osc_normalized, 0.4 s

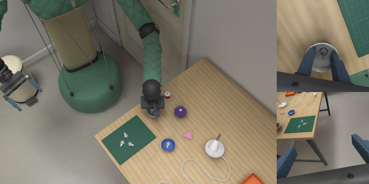R 639 -347 256, 79 33 -51, 37 -93 -3, 110. L 875 139 39, 3 -1 -100, -50 -86 0, 31. Camera 1488 -156 1347, -49 19 -85, 47 88 -8

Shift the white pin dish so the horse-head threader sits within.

[0.000, 0.000, 0.000, 0.000, 0.000, 0.000, -1.00, 0.003, 0.002, -0.060, 0.013, 0.042, 0.000, -0.29]
